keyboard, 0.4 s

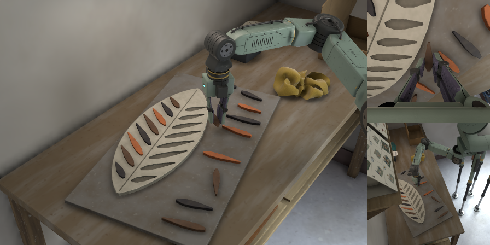R 106 845 1131, 1 100 0, 97 -1 25, 18. Base. Camera 917, 0 61 79, 100 -1 0

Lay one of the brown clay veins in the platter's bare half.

> a33 r3 w50 e43 j1 x5
